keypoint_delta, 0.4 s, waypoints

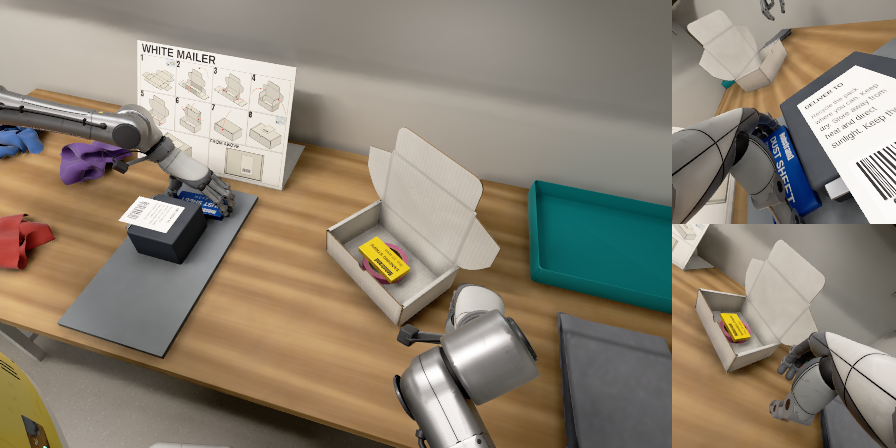R 207 602 299, 4 100 8, 39 -9 92, 40, tips 14 23 134, 25 79 135, 7 79 135, -11 43 71. L -308 731 682, 1 100 0, -97 1 23, 104, tips 8 19 128, 25 -122 128, 6 -122 129, -11 -122 126. Base. Camera 754, 2 76 65, 100 -3 0

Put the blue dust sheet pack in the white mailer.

R500500500502499504498500496t500500500i500500500m500500500r500500500 L500470500499499500499499500t500459505i499522506m500513502r500507502 B500500500
